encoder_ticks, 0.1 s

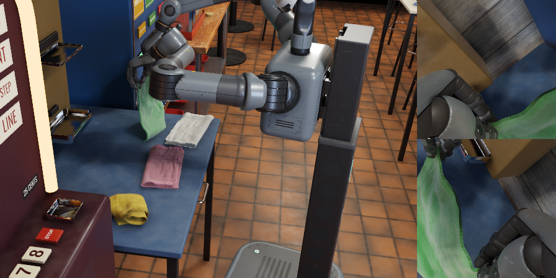R joints 119 62 -127 78 -43 48 156, 635 -169 1002, -11 -18 -98, 75 63 -20, 0, tips 13 41 123, 24 52 125, 6 48 125, -13 48 121. L joints 87 48 -78 112 50 -89 97, 611 25 995, 13 4 -99, -96 -23 -13, 0, tips 16 -41 124, 24 -54 125, 6 -52 125, -13 -48 121. Torso joints 572. Base. Camera -198 1521 1705, 29 -83 -48, -94 -35 3
3406,2756,598,2940,1557,2595,3820,0,13,41,123,24,52,125,6,48,125,-13,48,121,3039,2596,1166,3320,2618,1035,3152,0,16,-41,124,24,-54,125,6,-52,125,-13,-48,121,572,0,0,2048

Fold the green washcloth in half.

3385,2736,606,2910,1565,2579,3807,0,21,74,106,22,31,115,6,37,119,-13,48,121,3044,2595,1142,3299,2597,1061,3153,0,22,-76,105,22,-33,115,6,-40,119,-12,-48,121,568,0,0,2048
